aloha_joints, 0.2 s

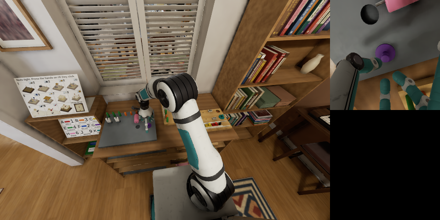R joints -25 36 97 0 48 101, 565 240 103, -1 -1 -100, 26 -97 1, 27, tips 0 -22 146, 113 -36 129, 13 17 147, -12 17 146, -113 -37 129. Torso joints 644. Base. Head -8 48. Camera 21 177 814, 66 -10 -74, -14 -99 0
[-0.444, 0.621, 1.695, -0.007, 0.838, 1.758, 0.17, 0.000, -0.022, 0.146, 0.113, -0.036, 0.129, 0.013, 0.017, 0.147, -0.012, 0.017, 0.146, -0.113, -0.037, 0.129, 0.644, 0.000, 0.000, 0.000, -0.141, 0.838]

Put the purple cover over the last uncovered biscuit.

[-0.445, 0.631, 1.696, -0.007, 0.827, 1.758, 0.17, 0.000, -0.022, 0.146, 0.113, -0.036, 0.129, 0.013, 0.017, 0.146, -0.012, 0.017, 0.146, -0.112, -0.037, 0.129, 0.644, 0.000, 0.000, 0.000, -0.140, 0.838]
